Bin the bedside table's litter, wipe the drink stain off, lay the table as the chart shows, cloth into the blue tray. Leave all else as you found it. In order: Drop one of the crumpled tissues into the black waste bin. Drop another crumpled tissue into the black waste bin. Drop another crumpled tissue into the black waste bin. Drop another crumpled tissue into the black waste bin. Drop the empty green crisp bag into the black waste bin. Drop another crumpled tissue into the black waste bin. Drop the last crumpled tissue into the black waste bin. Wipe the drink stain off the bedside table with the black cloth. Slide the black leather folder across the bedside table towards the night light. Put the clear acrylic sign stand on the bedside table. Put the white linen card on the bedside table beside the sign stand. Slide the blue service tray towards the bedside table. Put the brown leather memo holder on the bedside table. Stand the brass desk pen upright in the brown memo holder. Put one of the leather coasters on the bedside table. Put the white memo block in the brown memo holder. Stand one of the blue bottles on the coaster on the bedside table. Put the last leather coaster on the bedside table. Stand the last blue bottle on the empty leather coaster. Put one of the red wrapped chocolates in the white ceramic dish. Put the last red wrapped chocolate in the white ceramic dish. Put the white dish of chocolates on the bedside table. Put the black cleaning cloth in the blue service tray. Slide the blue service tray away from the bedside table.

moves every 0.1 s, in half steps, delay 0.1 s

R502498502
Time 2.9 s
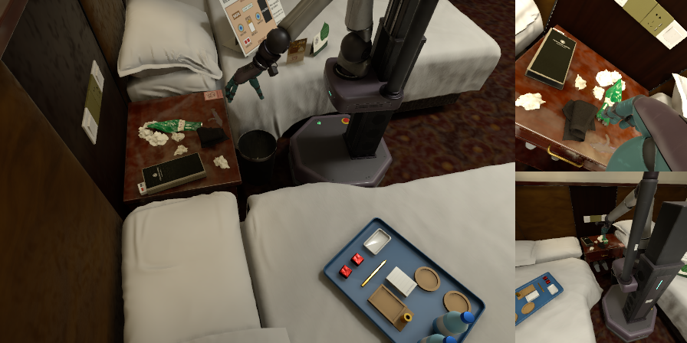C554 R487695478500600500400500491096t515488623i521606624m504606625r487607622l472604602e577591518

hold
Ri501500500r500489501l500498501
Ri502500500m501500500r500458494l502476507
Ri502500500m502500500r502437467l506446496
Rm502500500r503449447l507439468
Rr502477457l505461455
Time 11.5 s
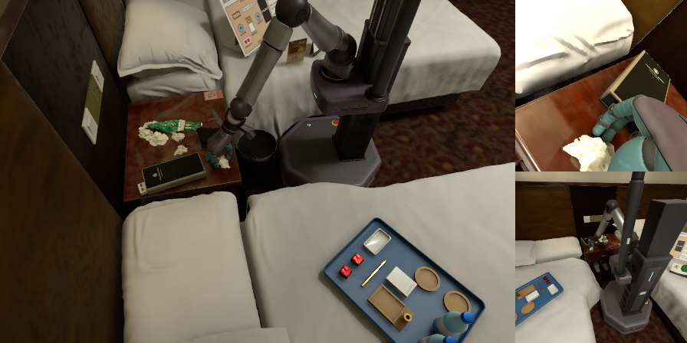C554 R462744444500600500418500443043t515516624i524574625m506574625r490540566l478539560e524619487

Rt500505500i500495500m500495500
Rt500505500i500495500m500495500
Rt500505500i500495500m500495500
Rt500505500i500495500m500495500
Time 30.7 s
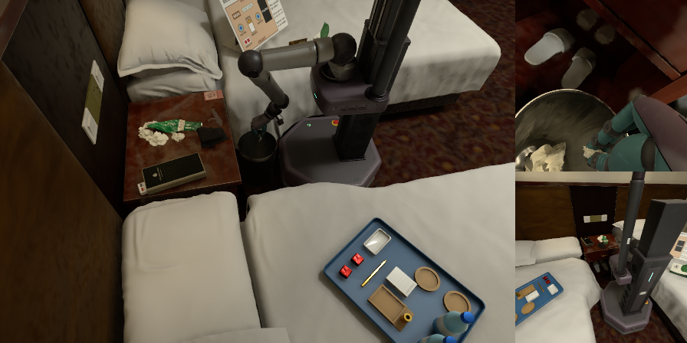C554 R499808534501600500402501480000t515538625i524548625m507549626r490543556l478542551e492682511

Rt500488500i500518501m501518500r500498506
Rt500485500i501518499m500518500l501499507
Rt500490500i499511499m500509499
Rt500497500m500503500r500500502
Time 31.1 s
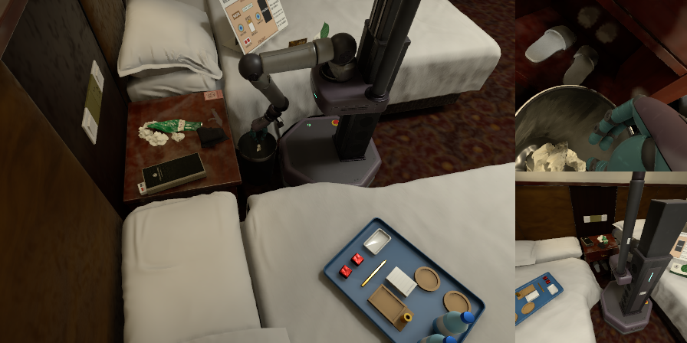C554 R499811533501600500402501480020t515529625i524563626m506565625r490541562l479539556e492685511

Rr500500502
Rr500500502
Rr500500502
hold
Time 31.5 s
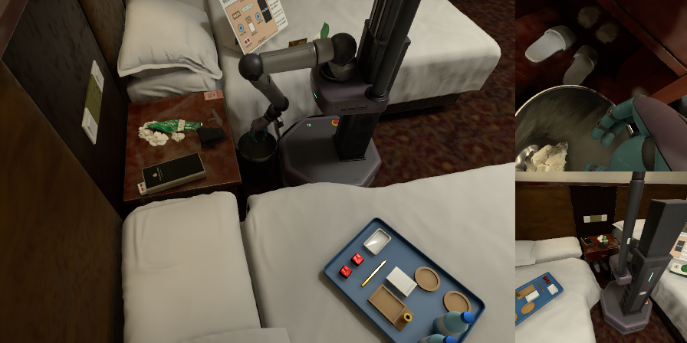C554 R499811533501600500402501480027t515526625i523568625m506568625r490541564l479539559e492685511

Rr500499501
hold
hold
hold
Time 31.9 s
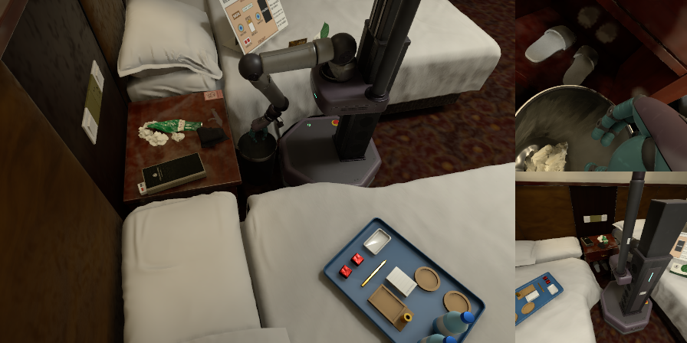C554 R499811533501600500402501480027t515526625i523568625m506568625r490540566l479539559e492685511

hold
hold
R500500500
hold
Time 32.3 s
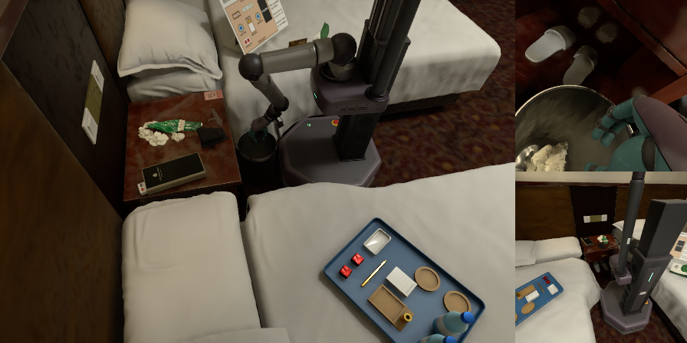C554 R499811533501600500402501480027t515526625i523568625m506568625r490540566l479539559e492685511

hold
R500472500
R500440500
R500402500
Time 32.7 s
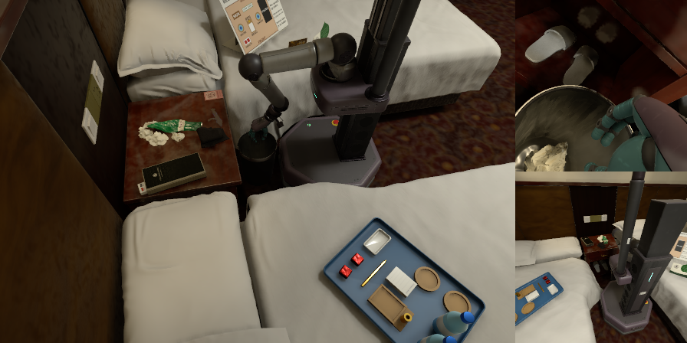C554 R499810533501600500402501480027t515526625i523568625m506568625r490540566l479539559e492684511

R502380498
R502364500e515370485
R502358500
R500356498
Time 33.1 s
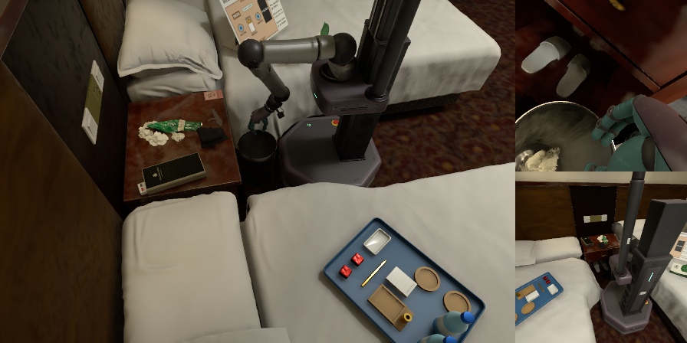C554 R499792533500600500402500480027t515526625i523568625m506568625r490540566l479539559e493667509

R496356497
R489356492
R480358488500498500500t500494500i500506501m500506500e594330489
R469364480t500482500i500518501m500517500e614332489
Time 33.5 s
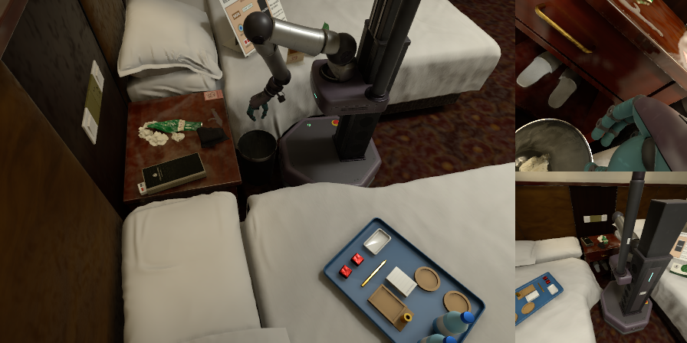C554 R498768533500600500402500480027t515526625i523568625m506568625r490540566l479539559e501640507

R457370471500496500500i500516500m500516500e629342496
R440378462500496500500e635360506
R427386455500494500500e630384515
R414398447500494500500
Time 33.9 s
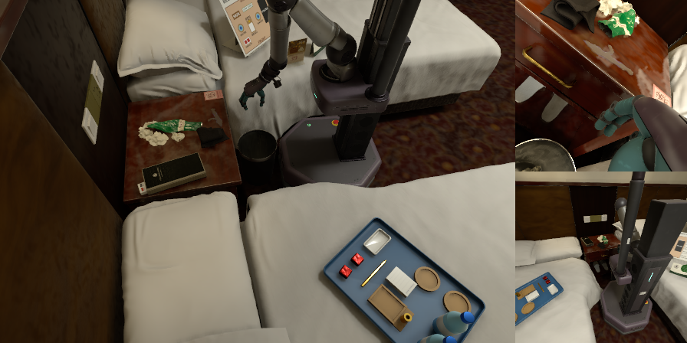C554 R491747528500600500402500478060t515510625i523584625m507584626r490540566l479539559e520613506

R405412441500494502500
R396424435500494502500
R391436432500494502500
R387444430500494500500e504494521
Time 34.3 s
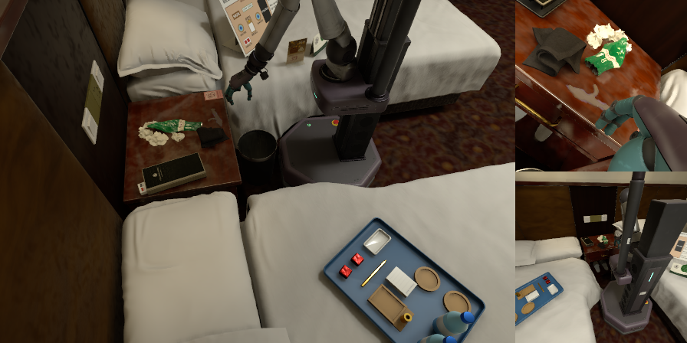C554 R476731519500600500403500474062t515508625i523585625m507585625r490540566l479539559e536601510

R386452427500494500500
R384462425
R384470423500496502500
R382480422
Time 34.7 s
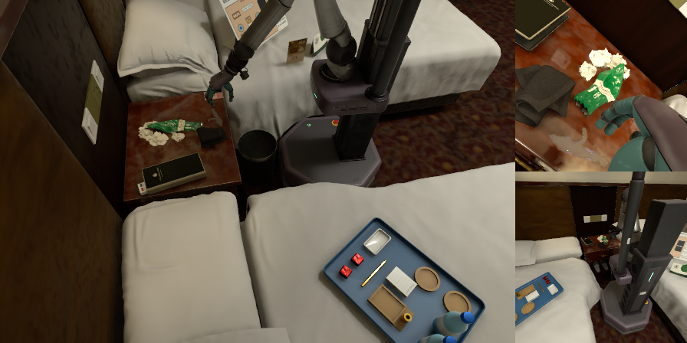C554 R457723507501600500404501471062t515508625i523585625m507585625r490540566l479539559e535601512

R383490421500500502500
R383500421
R385508419
R387512421500502502500
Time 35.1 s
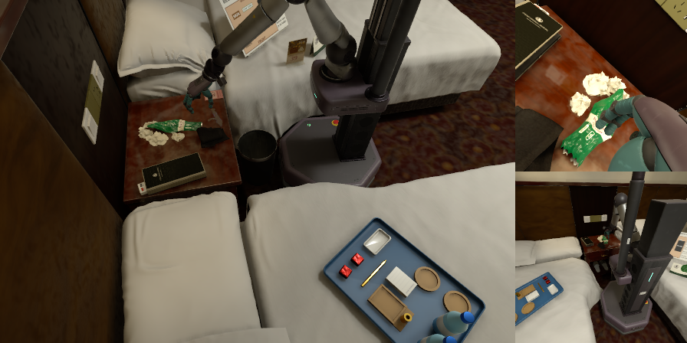C554 R438721494500600500405500470062t515508625i523585625m507585625r490540566l479539559e527610499

R392514424500504502500
R410512438
R432510452
R461506472
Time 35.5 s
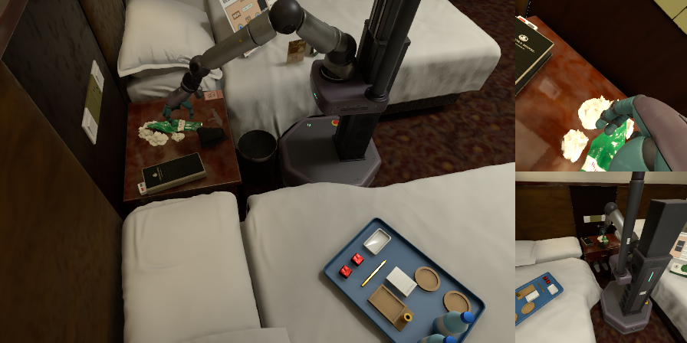C554 R419724481500600500404500472062t515508625i523585625m507585625r490540566l479539559e520625486

hold
hold
hold
hold
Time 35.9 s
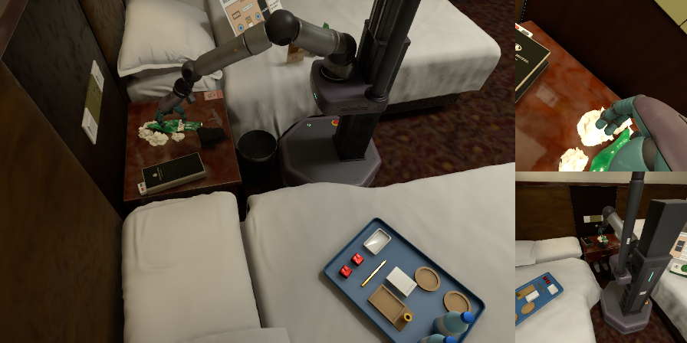C554 R414725477500600500404500472062t515508625i523585625m507585625r490540566l479539559e517630483

hold
hold
R501496504
hold
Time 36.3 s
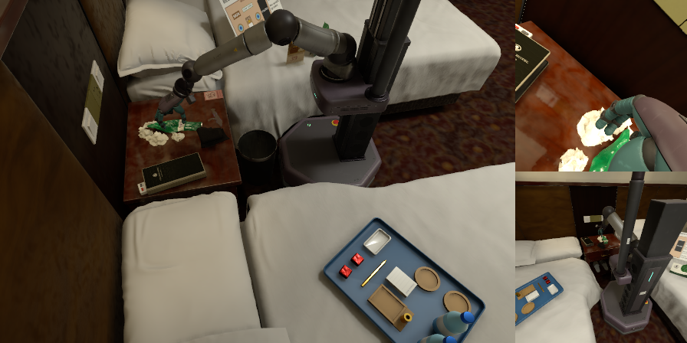C554 R414725477500600500404500472062t515508625i523585625m507585625r490540566l479539559e517630483

hold
hold
hold
R501522504e488508508
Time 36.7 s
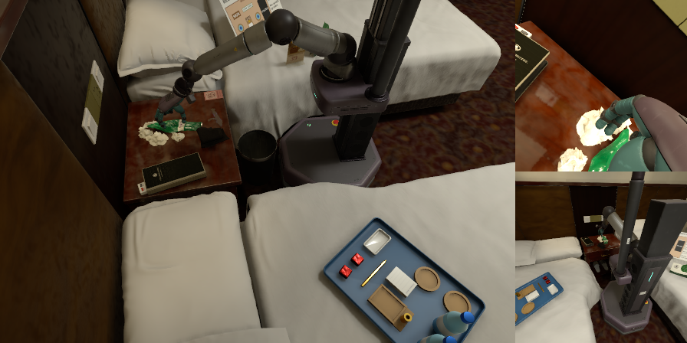C554 R414725478500600500404500472062t515508625i523585625m507585625r490540566l479539559e517630483

R501550504t500505500i500495500m500495500e479518512
R503580507
R503592507t500505500i500495500m500495500
R503584507t500504500i500497500m500497500
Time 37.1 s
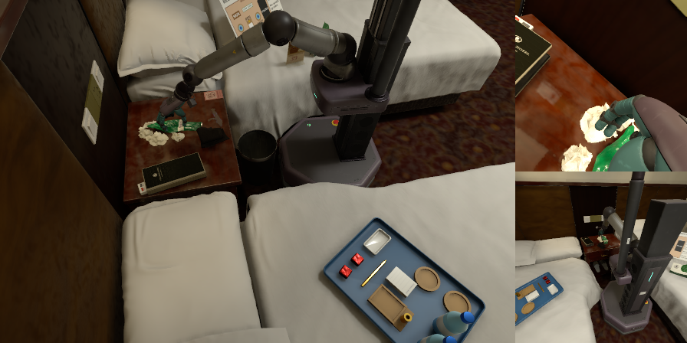C554 R414731478500600500404500472055t515512625i523581625m506581626r490540566l479539559e515632485

R502568502t500503500
R502540502500500500500
R502518500t500505499i500497500m500496499
Rt500501500i500499500m500499500
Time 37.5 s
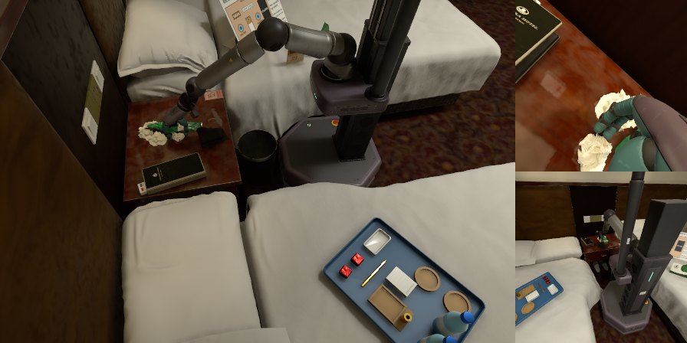C554 R414744478500600500404500472048t515515625i523578625m506579626r490540566l479539559e510638486

Rt500504500i500495500m500495500
Rt500504500i500495500m500495500
hold
Rt500504500i500495500m500495500
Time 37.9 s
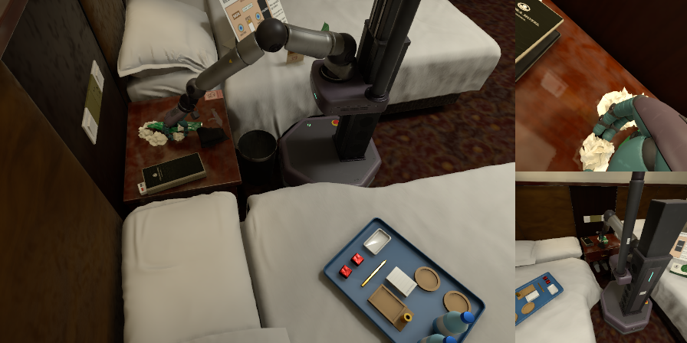C554 R414744479500600500404500472040t515519624i523574625m506574625r490540566l479539559e510638486

Rt500504500i500495500m500495500
Ri500495500m500495500
Rt500504500i500495500m500495500
Rt500504500i500495500m500495500
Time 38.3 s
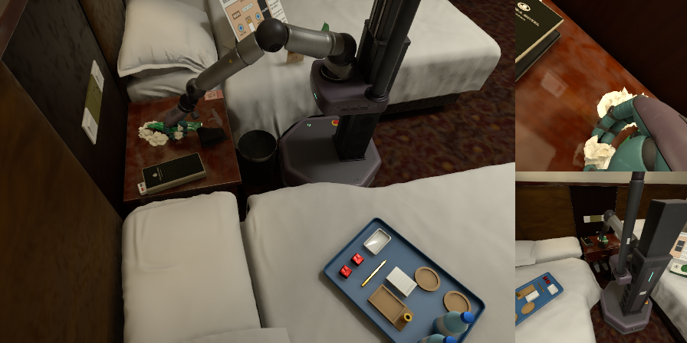C554 R414744479500600500404500472030t515523624i523569625m506568625r490540566l479539559e510638486

Rt500504500i500495500m500495500
Rt500504500i500495500m500495500
Rt500504500i500495500m500495500
Rt500504500i500495500m500495500
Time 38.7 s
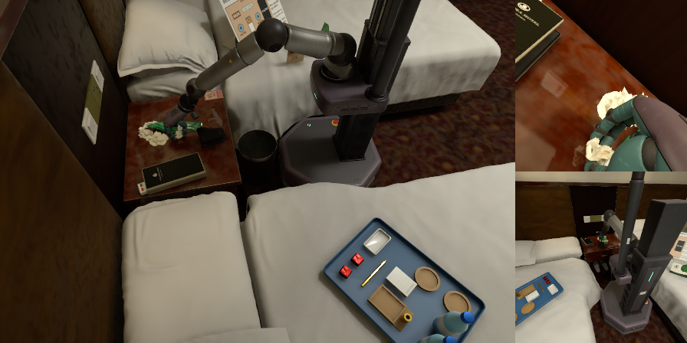C554 R414744479500600500404500472019t515528624i523562625m506561625r490540566l479539559e510638486

Rt500505500i500495500m500495500
Rt499505500i500495500m500495500
Rt499505500i500495500m500495500
Rt500505500i500494500m500495500
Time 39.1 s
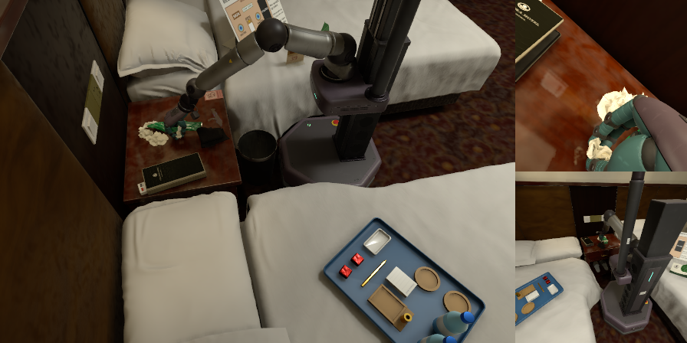C554 R414744479500600500404500472007t515534624i523556626m506555625r490540566l479539559e510638486

Rt500505500i500494500m500495500
Rt500505500i500494499m500494500
Rt500505500
Rt500507499i500497499
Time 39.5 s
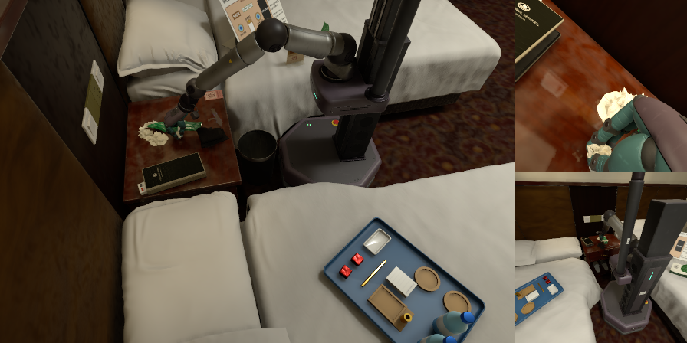C554 R414744479500600500404500472000t515538625i524550626m507550626r490540566l479539559e510638486

Ri499498499m499496498
Rt501514495i498495498m499493496r500500499l500500499
Rt502520492i497492496m498490494r500500497l500500497
Rt502523491i497491496m499489493l501500497
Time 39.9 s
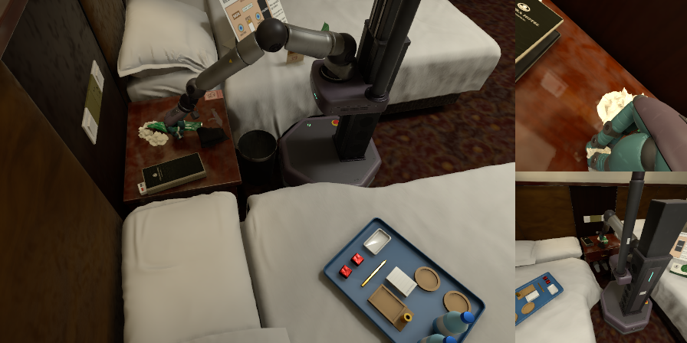C554 R414744479500600500404500472000t515538626i524548625m507549627r490540565l479539559e510638486

Rm499489494r500500497
Rt503522492m502491495r500500497l501501498
Rl501500498
Rr500500497l500500498
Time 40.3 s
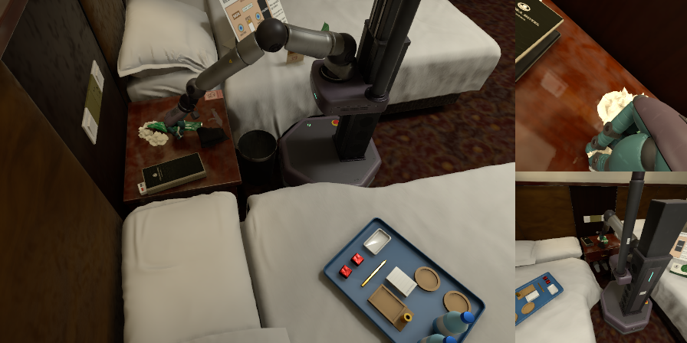C554 R414744479500600500404500472000t514539625i524546624m505548626r490540562l479540556e510638486

Rr500501497l500500498
Rl500500498
Rr500501498l500501498
Rr500501498l500501498
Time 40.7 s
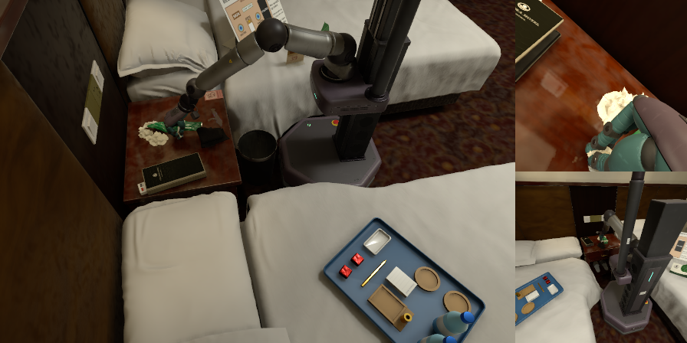C554 R414744479500600500404500472000t515538625i524546624m508548626r490541558l479540553e510638486

hold
R502488502r500501499l500501499
R504464503r499501499
R518442512
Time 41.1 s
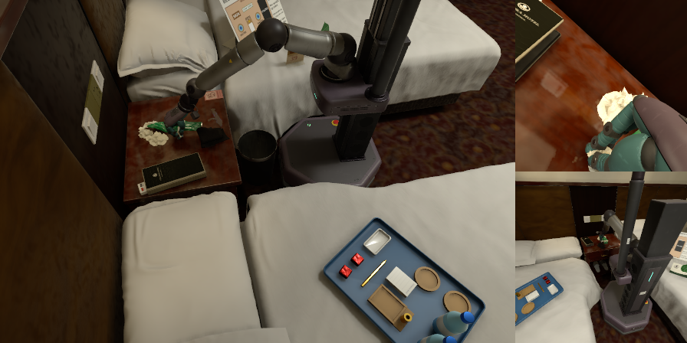C554 R414744479500600500404500472000t514538625i524546624m508548626r490541557l478541551e510638486

R549432532r499501499e534424527
R580438552498498500500
R601448570r500501500
R612458574
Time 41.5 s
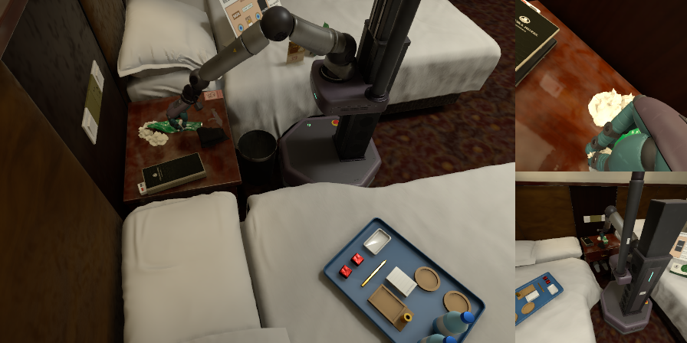C554 R420735483500600500404500472000t514538625i524546624m508548626r489542556l478542551e515627490

R618468578500498498500
R616480577
R608494572
R599508566
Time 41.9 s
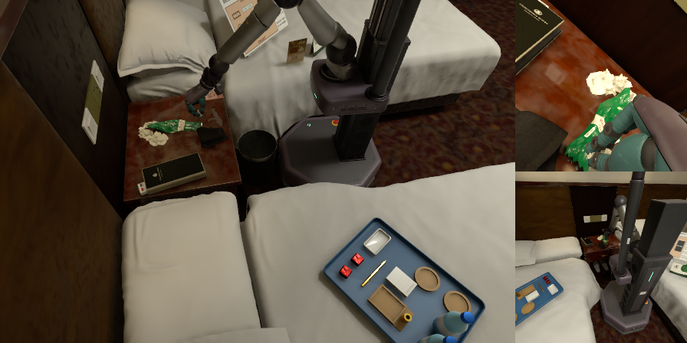C554 R439729495500600500404500471000t514538625i524546624m508548626r490543556l478542551e523611506

R598526562
R602542564
R606558565500502500500
R603568569500504500500
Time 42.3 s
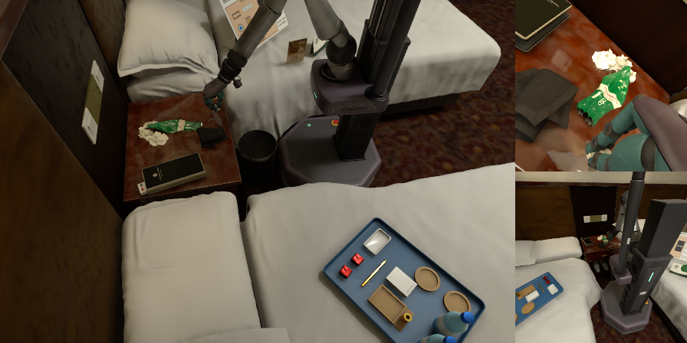C554 R455732505500600499404500471000t514538625i524546624m508549626r490543556l478542551e528606513

R597578566500506500500e463544450
R592584562502506500500
R590592560502506500500
R589596558502506500500
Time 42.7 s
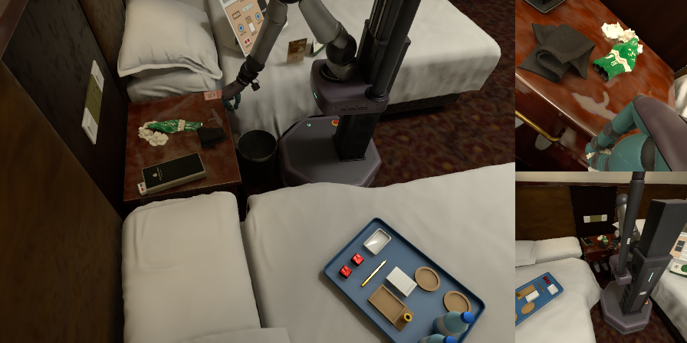C554 R472744516501600499404500473000t514538625i524546624m508549626r490543556l478542551e523612505

R585600555500506500500
R582602552500506500500
R574606549500506500500
R569610544e418648513
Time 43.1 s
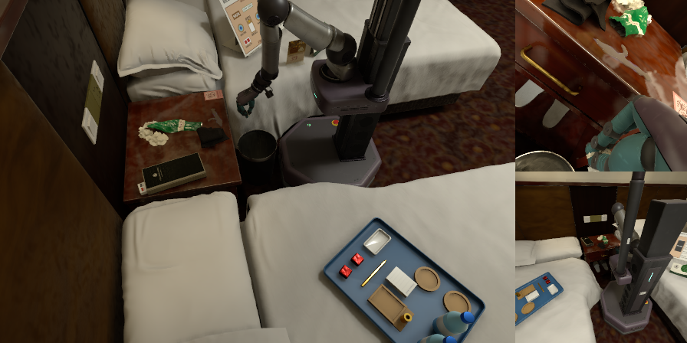C554 R484758524500600500403500476000t514538625i524546624m508549626r490543556l478542551e509628502

R558612536500504500500e430650515
R549614530e443652520
R535616521e457642520
R524618513500502502500e470638521
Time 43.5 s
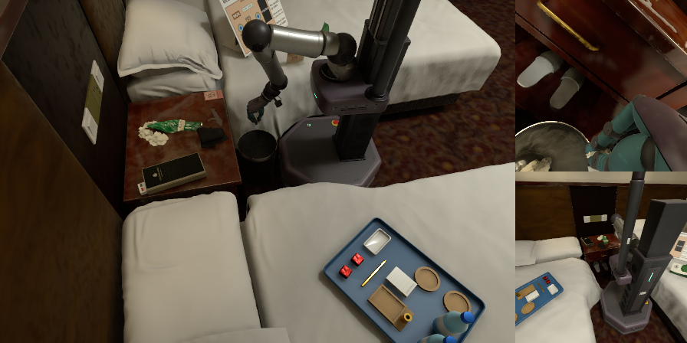C554 R496779532501600500402500479000t514538625i524546624m508549626r490543556l478542551e497652505

R513616507e481626515
R506614503
R502602502
R502586500
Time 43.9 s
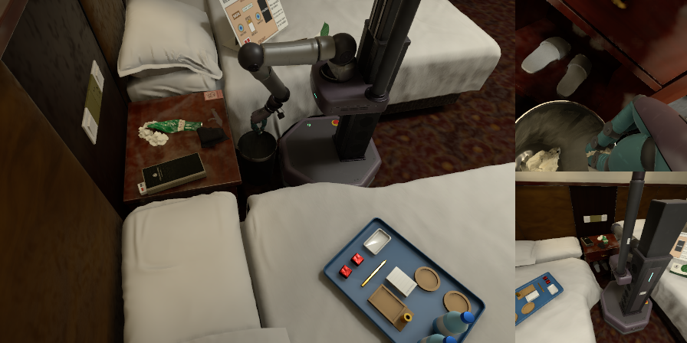C554 R499799533500600500402500480000t514538625i524546624m508549626r490543556l478542551e493674508

R502558500t502518493i498496498m498493495r500500501l500500501
R502532500t501505497i500506501m499504498r500500503l500500503
R500512500t501492499i501516501m499515500r500498507l501498506
Rt501488499i501520501m499517500r500498508l501498506
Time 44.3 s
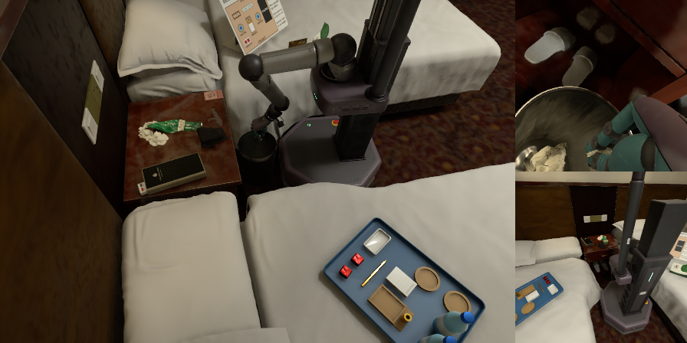C554 R499810533500600500402500480000t514538625i523547624m507549625r490543557l478542552e493685510

Rt501487500i500517500m499515500
Ri499509500m499507500r500499503l501499503
Rl500500501
Rt500500501r500500501l500500501
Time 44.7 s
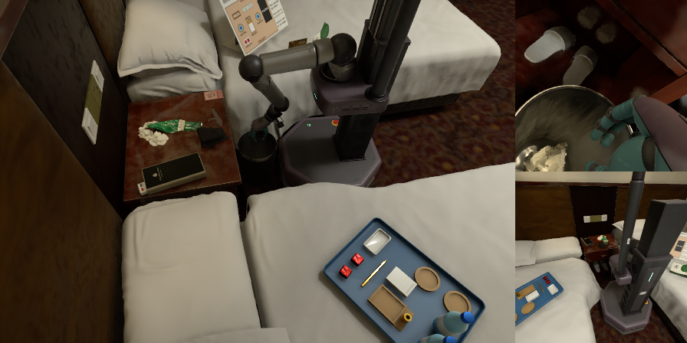C554 R499811533500600500402500480026t515527624i524567626m506567625r490541565l479539558e493685510

hold
hold
hold
hold
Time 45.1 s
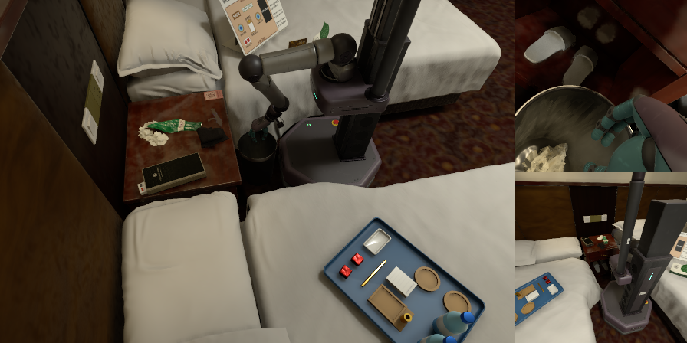C554 R499811533500600500402500480026t515526625i523567626m506568626r490540566l478539559e493685510

hold
hold
R500500498
hold
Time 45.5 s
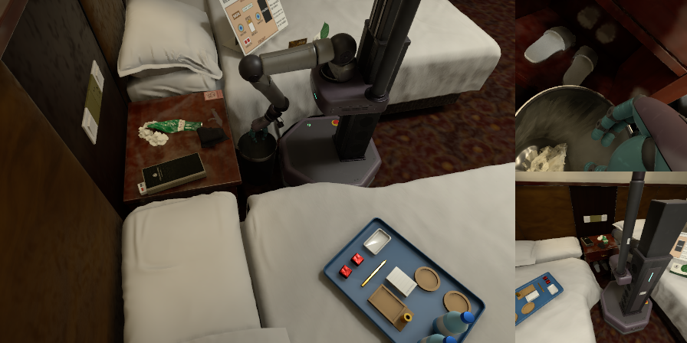C554 R499811533500600500402500480026t515527625i523567626m506568626r490540566l478539559e493685510

hold
hold
R500472500
R500442500
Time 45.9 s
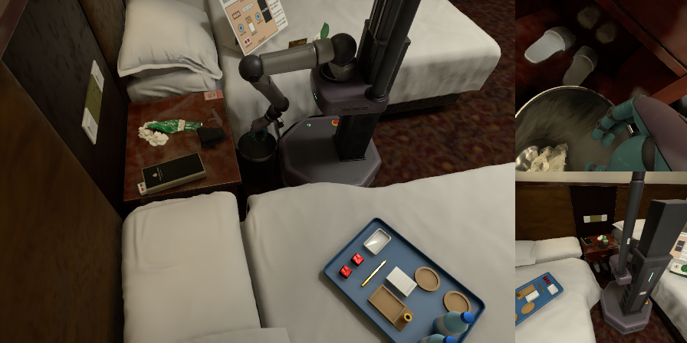C554 R499811533500600500402500480026t515527625i523567626m506568626r490540566l478539559e493685510

R500406500
R502384500e504388480
R502368500e512370480
R500362500e522360482
